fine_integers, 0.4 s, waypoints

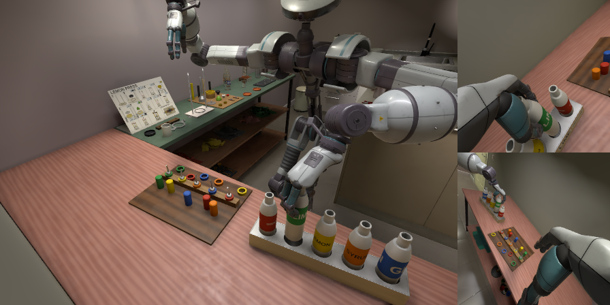R 539 -363 516, 0 0 -100, 74 68 0, 119, tips 21 -14 152, 30 130 154, 6 130 155. L 676 411 208, -1 0 -100, -100 7 1, 44, tips 22 -26 153, 34 -91 155, 9 -89 154. Base. Camera 1130 661 677, -55 -66 -52, -75 66 -4
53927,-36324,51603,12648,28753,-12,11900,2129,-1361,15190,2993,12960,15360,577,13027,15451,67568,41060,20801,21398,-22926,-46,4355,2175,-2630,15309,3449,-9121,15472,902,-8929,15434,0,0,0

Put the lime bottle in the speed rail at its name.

53852,-36358,51610,12648,28751,1,11900,2125,-1353,15192,2996,12954,15362,572,13023,15453,67556,40996,20331,21448,-22973,-14,2809,2474,-5736,14412,3209,-7368,15072,824,-7472,15023,10,3,0
